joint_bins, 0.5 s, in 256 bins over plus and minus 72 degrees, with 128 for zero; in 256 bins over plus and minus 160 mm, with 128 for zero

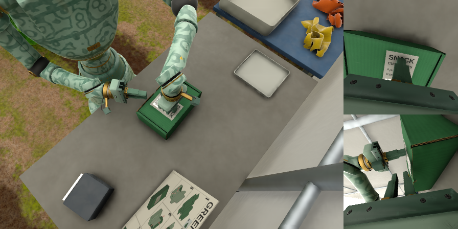R joints 6 3 -29 106 61 -24 43, 477 51 109, 69 72 -2, 0 -2 -100, 14. L joints 83 19 -81 70 104 -105 99, 590 119 93, 7 2 -100, 27 -96 0, 0. Torso joints 297. Base. Camera 831 -68 813, -29 22 -93, 58 82 1

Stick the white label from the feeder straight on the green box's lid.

127 137 142 150 130 106 152 33 128 134 128 148 131 122 145 0 128 128 128 128
